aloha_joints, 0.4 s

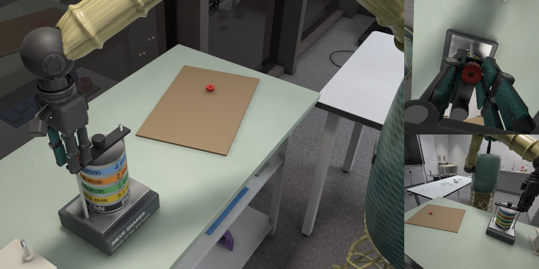R joints 133 -16 40 72 158 64 153, 756 269 253, 0 -1 -100, 97 -25 0, 25. Torso joints 603. Base. Camera 274 795 860, 28 -72 -64, -93 -37 1
[2.314, -0.275, 0.702, 1.248, 2.758, 1.122, 2.675, 0.22, 0.603, 0.000, 0.000, 0.000]

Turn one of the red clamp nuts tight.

[2.140, -0.125, 1.003, 1.249, 2.350, 1.258, 2.011, 0.32, 0.602, 0.000, 0.000, 0.000]
